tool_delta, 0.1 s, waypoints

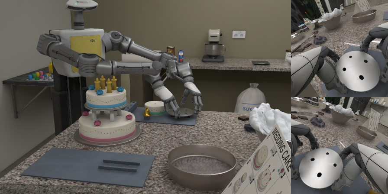R 135 509 1557, 23 96 13, 40 3 -92, 92, tips 10 -4 134, 25 106 135, 7 103 135, -11 44 71. L 229 510 1614, -23 96 -15, -64 -3 77, 92, tips 10 4 133, 25 -105 135, 7 -104 135, -11 -44 71. Base. Camera 547, 0 26 96, 100 1 0

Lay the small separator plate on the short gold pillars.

R507499483500500500480t500512501i501493501m500495500r500500497 L507501485500501501485t501496501i502505500m500501500r500500499 B500500500
